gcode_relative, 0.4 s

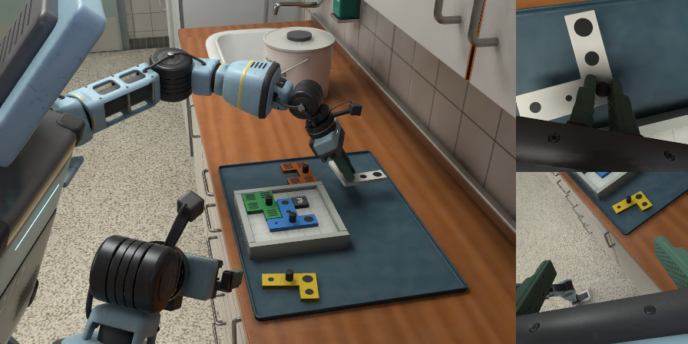R 416 -100 257, 13 77 -63, 98 -20 -4, 110. L 678 460 76, 52 -8 -85, -14 -99 1, 15. Base. Camera 548 -697 785, -6 85 -52, 100 7 -1

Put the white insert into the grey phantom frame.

T2 G91 G1 X-51.1 Y-54.2 Z20.8 A0.1 B-0.3 C-1.2 S0.0
